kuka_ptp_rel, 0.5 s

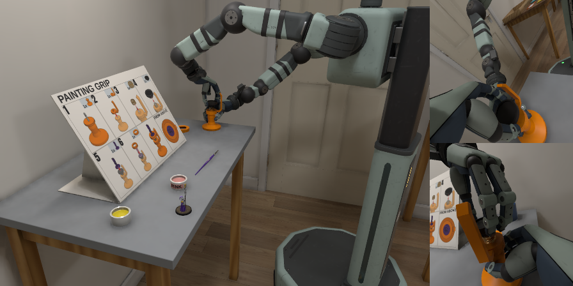R joints 72 -2 54 57 -20 -3 -15, 526 208 843, -27 86 -43, 95 30 1, 24, tips 13 19 104, 19 56 105, 3 56 105, -10 55 102. L joints 105 16 -7 55 -68 -53 -53, 523 208 909, -17 -1 -99, 6 100 -2, 44, tips 12 -11 104, 20 -67 106, 5 -67 106, -9 -37 47. Torso joints 744. Base. Camera -244 1151 1258, 57 -72 -40, -78 -62 0

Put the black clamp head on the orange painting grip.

R: PTP_REL {A1 0.10, A2 0.02, A3 0.03, A4 0.04, A5 0.08, A6 -0.02, A7 0.08}
R: GRIP(9.3)
R: SET_thumb({thumb_x 1.3, thumb_y -1.0, thumb_z 0.6})
L: PTP_REL {A1 19.22, A2 -7.32, A3 -7.09, A4 43.14, A5 26.58, A6 47.60, A7 19.50}
L: GRIP(51.5)
L: SET_thumb({thumb_x -0.4, thumb_y 2.5, thumb_z 0.0})
L: SET_index({index_x -0.9, index_y -3.8, index_z 0.2})
L: SET_middle({middle_x 0.0, middle_y -5.0, middle_z 0.0})
L: SET_ring({ring_x 0.0, ring_y 1.9, ring_z 5.1})
SET_torso({t1 -0.9})
